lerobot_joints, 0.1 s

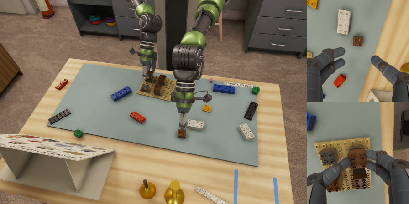R joints -39 -13 93 -32 -56 -123, 365 -49 66, -4 0 -100, -99 9 4, 25, tips 0 -21 144, 12 21 146, -12 21 147. L joints -9 16 72 -13 -50 -159, 628 153 141, 0 0 -100, 99 12 0, 46, tips 0 33 145, 12 -31 146, -12 -31 146. Torso joints 761. Base. Camera 1065 198 816, -57 -20 -80, -24 97 -6
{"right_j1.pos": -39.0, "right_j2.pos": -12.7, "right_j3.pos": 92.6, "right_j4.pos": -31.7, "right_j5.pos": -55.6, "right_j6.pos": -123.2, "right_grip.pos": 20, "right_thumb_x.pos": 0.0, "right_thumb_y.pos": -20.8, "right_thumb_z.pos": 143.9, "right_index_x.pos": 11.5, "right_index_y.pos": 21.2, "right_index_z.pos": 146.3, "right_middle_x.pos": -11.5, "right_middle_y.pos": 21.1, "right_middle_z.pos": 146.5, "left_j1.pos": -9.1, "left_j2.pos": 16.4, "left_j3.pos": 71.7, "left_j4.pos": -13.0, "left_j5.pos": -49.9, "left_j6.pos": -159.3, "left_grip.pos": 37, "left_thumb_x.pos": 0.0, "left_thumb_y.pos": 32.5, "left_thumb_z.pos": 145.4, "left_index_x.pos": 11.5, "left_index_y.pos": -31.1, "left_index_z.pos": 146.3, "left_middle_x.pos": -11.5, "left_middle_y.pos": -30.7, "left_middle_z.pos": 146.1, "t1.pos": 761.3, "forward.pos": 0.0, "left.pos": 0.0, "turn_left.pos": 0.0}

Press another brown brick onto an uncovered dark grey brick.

{"right_j1.pos": -39.3, "right_j2.pos": -12.2, "right_j3.pos": 92.0, "right_j4.pos": -31.9, "right_j5.pos": -55.6, "right_j6.pos": -123.6, "right_grip.pos": 8, "right_thumb_x.pos": 0.0, "right_thumb_y.pos": 9.2, "right_thumb_z.pos": 128.8, "right_index_x.pos": 11.5, "right_index_y.pos": -5.7, "right_index_z.pos": 134.4, "right_middle_x.pos": -11.5, "right_middle_y.pos": -6.9, "right_middle_z.pos": 134.5, "left_j1.pos": -9.0, "left_j2.pos": 16.4, "left_j3.pos": 71.6, "left_j4.pos": -13.0, "left_j5.pos": -49.9, "left_j6.pos": -159.3, "left_grip.pos": 37, "left_thumb_x.pos": 0.0, "left_thumb_y.pos": 31.8, "left_thumb_z.pos": 145.0, "left_index_x.pos": 11.5, "left_index_y.pos": -30.7, "left_index_z.pos": 146.2, "left_middle_x.pos": -11.5, "left_middle_y.pos": -30.3, "left_middle_z.pos": 146.0, "t1.pos": 761.3, "forward.pos": -0.1, "left.pos": 0.0, "turn_left.pos": 0.0}
